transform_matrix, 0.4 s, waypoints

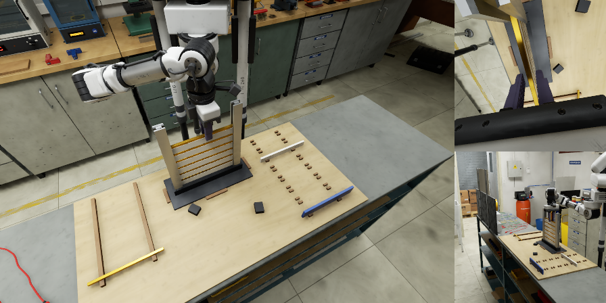R 554 55 241, 0 0 -100, 87 50 0, 20. Base. Camera 1018 149 695, -66 -5 -75, -6 100 -2
matrix: -0.497 0.868 -0.002 0.554 0.868 0.497 -0.001 0.055 0.000 -0.002 -1.000 0.241; gripper: 0.020
base: 0.000 0.000 0.000

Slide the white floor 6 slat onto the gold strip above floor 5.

matrix: -0.497 0.868 -0.001 0.552 0.868 0.497 0.000 0.058 0.000 -0.001 -1.000 0.261
